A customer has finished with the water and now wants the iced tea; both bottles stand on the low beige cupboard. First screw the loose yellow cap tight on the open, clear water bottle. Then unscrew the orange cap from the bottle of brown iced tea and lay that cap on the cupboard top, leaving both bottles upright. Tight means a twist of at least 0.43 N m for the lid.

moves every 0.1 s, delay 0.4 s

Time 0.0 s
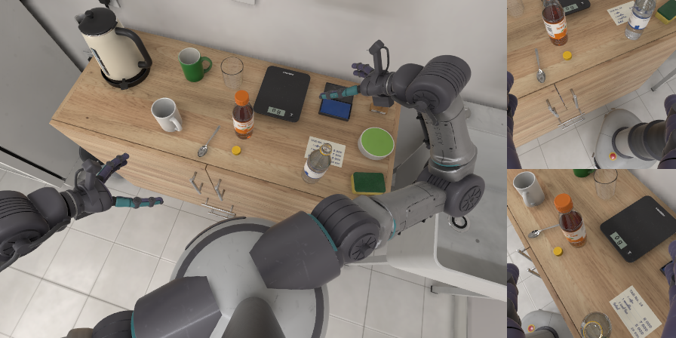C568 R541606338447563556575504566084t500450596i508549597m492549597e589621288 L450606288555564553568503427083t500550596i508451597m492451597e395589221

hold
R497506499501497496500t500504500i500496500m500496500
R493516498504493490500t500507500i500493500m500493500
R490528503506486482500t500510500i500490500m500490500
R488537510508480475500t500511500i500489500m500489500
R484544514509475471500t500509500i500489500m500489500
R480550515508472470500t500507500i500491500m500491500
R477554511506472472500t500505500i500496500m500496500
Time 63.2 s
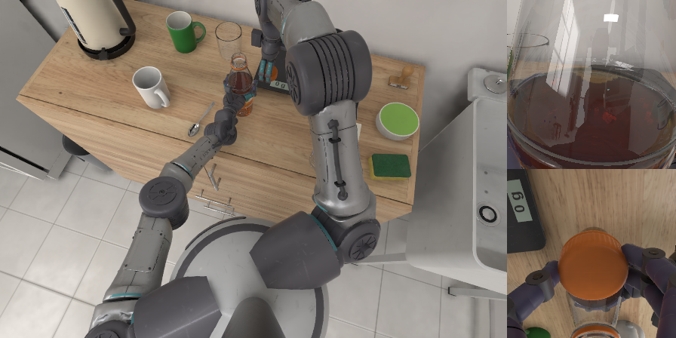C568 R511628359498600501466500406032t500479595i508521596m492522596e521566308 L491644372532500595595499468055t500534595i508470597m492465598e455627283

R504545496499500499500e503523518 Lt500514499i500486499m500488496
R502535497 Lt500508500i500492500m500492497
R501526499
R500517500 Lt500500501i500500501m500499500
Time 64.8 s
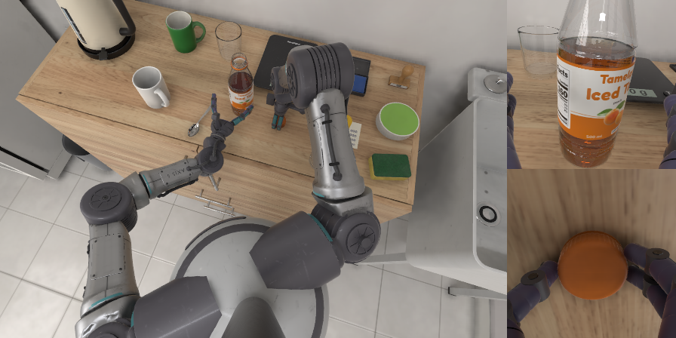C568 R517668355500600500466500406038t500475595i508524597m492524597e522581320 L484644351531500595595499469083t500550596i508450597m492450597e428625279

R504459497512500502500t500497500i500503500m500504500 L500500500
R505456495515500502500t500492500i500508500m500508500
R506458495516500502500t500492500i500508500m500508500
R506467496514500502500
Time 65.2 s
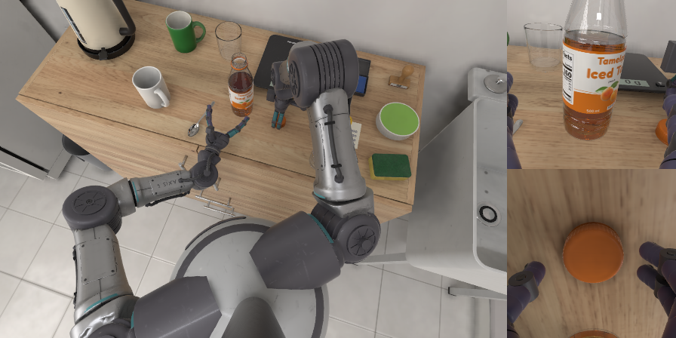C568 R517660355500600501466501406053t500468596i508532597m492532597e524574316 L482644344532500595595499468083t500550596i508450597m492451597e424623277

R504477497510500502500
R502487499505500501500
hold
hold
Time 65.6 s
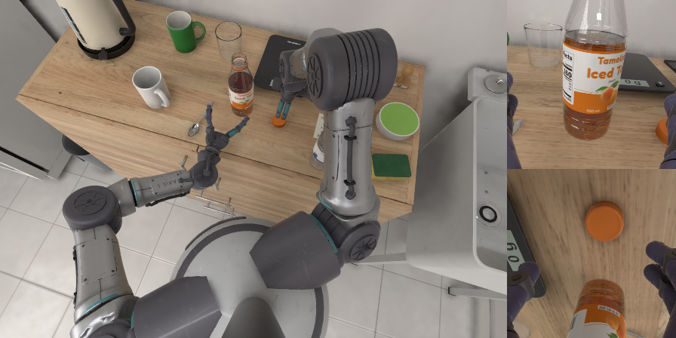C568 R519642354497597524465521409067t500461596i508539597m492539597e527560303 L482644344532500595595499468083t500550596i508450597m492451597e424623277

hold
hold
hold
hold
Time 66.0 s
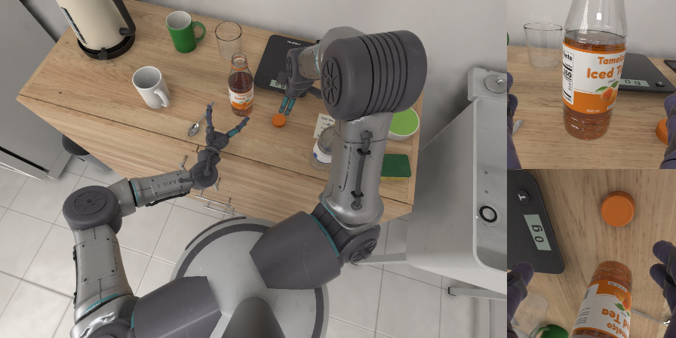C568 R520638353496595530465527410070t500459596i508540597m492540597e528558300 L482644344532500595595499468083t500550596i508450597m492451597e424623277

hold
hold
hold
hold
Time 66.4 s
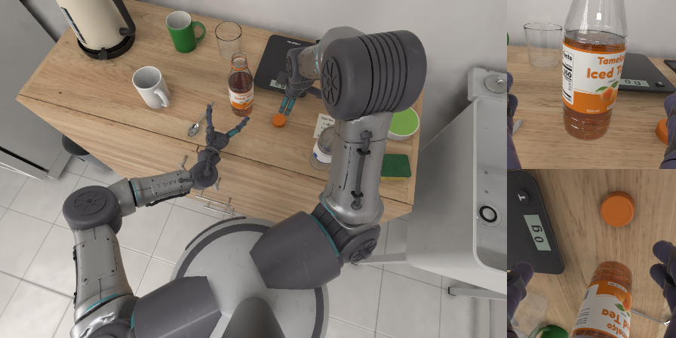C568 R520638353496595530465527410070t500459596i508540597m492540597e528559301 L482644344532500595595499468083t500550596i508450597m492451597e424623277

hold
hold
hold
hold
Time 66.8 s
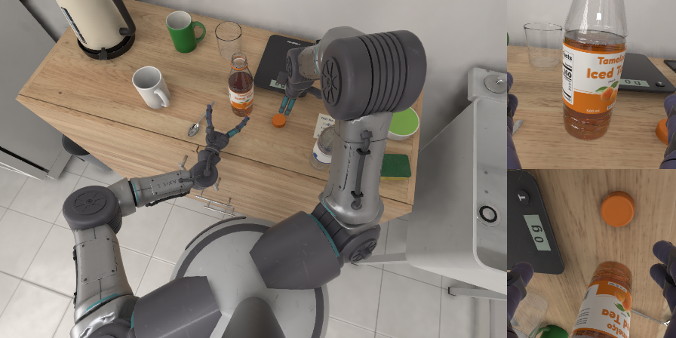C568 R520638353496595530465527410070t500459596i508540597m492540597e528559301 L482644344532500595595499468083t500550596i508450597m492451597e424623277

done
